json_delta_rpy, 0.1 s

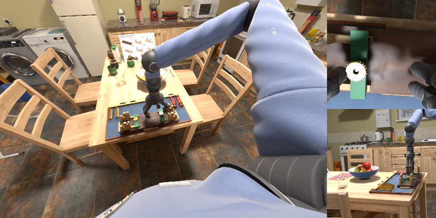R 595 -90 90, 0 0 -100, -2 100 0, 87, tips 0 -59 176, 15 50 178, -15 50 178. Base. Camera 133 -25 671, 63 -16 -76, -25 -97 0

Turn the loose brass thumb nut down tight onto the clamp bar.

{"arm": {"position": {"x": -7.1, "y": 3.7, "z": 0.3}, "grip": 0.56}}
